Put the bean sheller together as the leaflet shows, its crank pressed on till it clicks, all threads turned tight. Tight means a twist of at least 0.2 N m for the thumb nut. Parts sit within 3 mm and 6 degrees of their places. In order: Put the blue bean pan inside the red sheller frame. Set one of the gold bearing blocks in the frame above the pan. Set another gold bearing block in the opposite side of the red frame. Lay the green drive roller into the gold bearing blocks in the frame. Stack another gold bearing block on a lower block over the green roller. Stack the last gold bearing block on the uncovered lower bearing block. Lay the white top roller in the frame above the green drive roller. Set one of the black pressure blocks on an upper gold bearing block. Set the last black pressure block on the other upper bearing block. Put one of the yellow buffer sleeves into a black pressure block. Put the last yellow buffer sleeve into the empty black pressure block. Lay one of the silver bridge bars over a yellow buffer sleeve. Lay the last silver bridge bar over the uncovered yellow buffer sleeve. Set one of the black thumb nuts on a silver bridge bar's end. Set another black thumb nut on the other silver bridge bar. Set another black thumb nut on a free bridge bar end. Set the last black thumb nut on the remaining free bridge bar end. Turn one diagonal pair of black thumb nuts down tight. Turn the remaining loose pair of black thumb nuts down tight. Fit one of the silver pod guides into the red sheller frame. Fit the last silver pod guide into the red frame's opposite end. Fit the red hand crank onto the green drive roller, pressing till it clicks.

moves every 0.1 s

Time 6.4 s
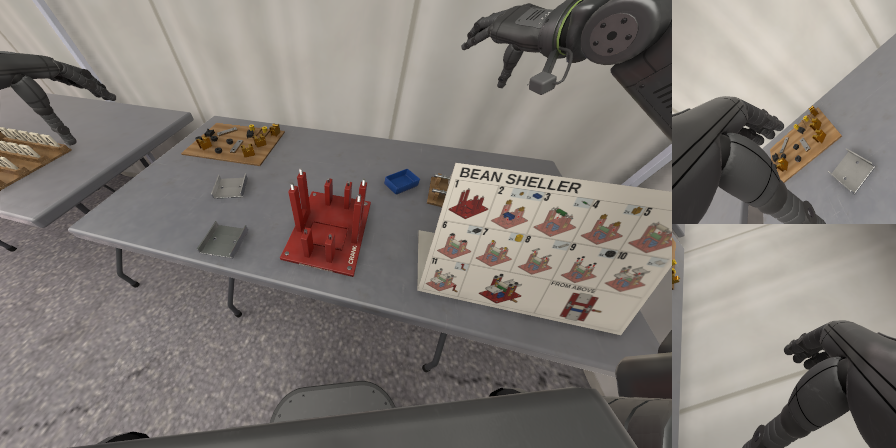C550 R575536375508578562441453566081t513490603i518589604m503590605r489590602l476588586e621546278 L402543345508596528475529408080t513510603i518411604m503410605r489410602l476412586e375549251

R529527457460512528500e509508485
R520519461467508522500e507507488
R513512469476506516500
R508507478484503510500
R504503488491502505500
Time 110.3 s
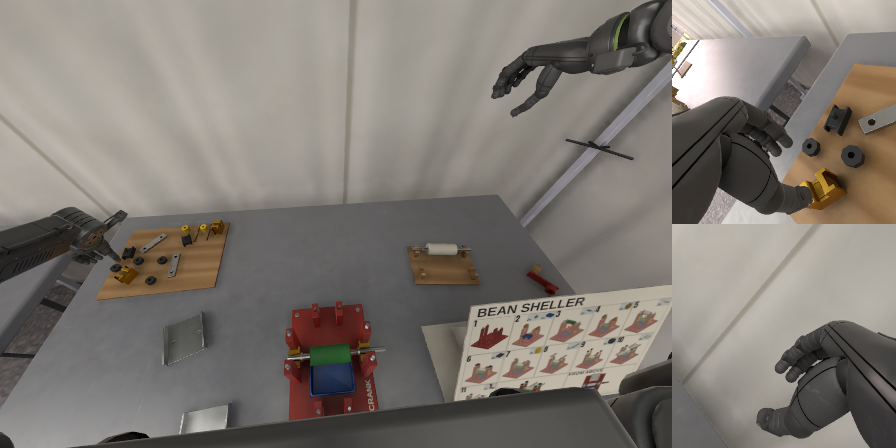C550 R581544360488596527461471587035t512515605i518563605m503563605r489564602l477565592e624550272 L344638338500600500596500471039t512487605i518435606m503435605r489434602l477433592e380560264

L500532497
L500544497
L500543498500501500500
L500534498
L501524498
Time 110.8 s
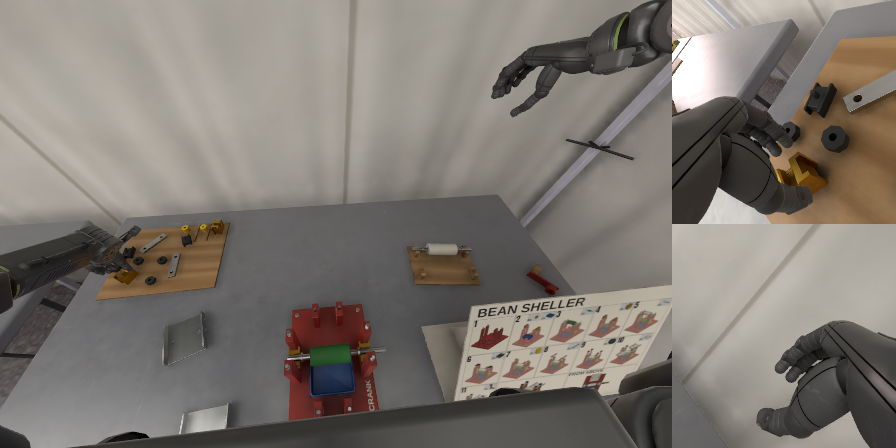C550 R581544360488596527461471587035t512515605i518563605m503563605r489564602l477565592e624550272 L344654337500600499595500470039t512487605i518435606m503435605r489434602l477433592e384567268

L501514498
hold
hold
Lt500497500i500503500m500502501r500503500l500503500
Lt500491500i500509500m500508501r500509500l500508500
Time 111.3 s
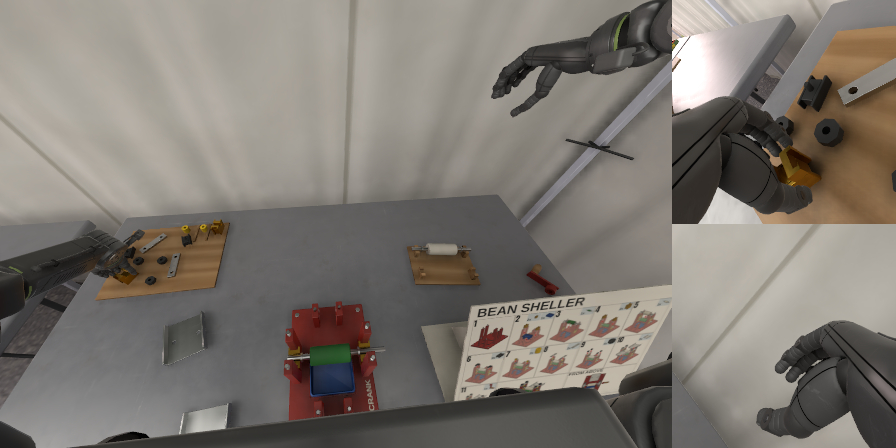C550 R581544360488596527461471587035t512515605i518563605m503563605r489564602l477565592e624550272 L344656337500600500595500470037t512486605i518436606m503436606r489435602l477435592e385570270

Lt500490500i500509500m500509500r500510500l500509500
Lt501492498i500505499m500503499r500507500l500506500
Lt500498499m500503499r500502500l500501500
Lt500498499i500503499l500505500
Lt501488497i499509498m500505499r501502499l500506500
